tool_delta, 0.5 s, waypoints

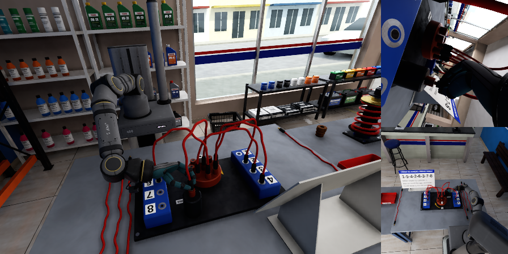R -23 407 387, 77 48 -43, 56 -18 81, 9, tips 7 29 103, 15 50 105, 3 50 106. Base. Camera 531, -2 48 88, 100 5 0

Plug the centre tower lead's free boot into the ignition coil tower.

R507500503506501490491t509526489i502482492m502488495 B500500500
